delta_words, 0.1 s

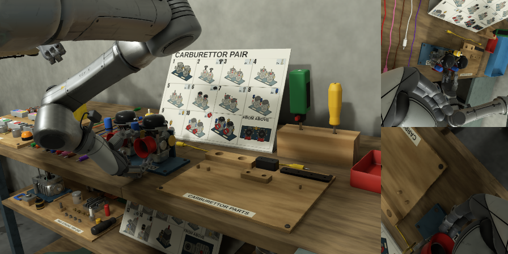R -152 316 871, 57 6 82, 25 94 -24, 58, tips 13 14 134, 26 88 136, 7 88 136, -11 44 71. L -414 46 1093, 28 -18 -94, -47 -88 3, 22, tips 15 -31 134, 25 -69 136, 6 -70 135, -11 -70 131. Base. Camera 1204, -2 30 95, 100 8 0

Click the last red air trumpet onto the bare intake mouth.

R left 16 up 1 near 21 tipaway 0 open 1t500500501i501500500m500500500r500500500 L right 0 open 1t500500501i500500500r500500500 B500500500
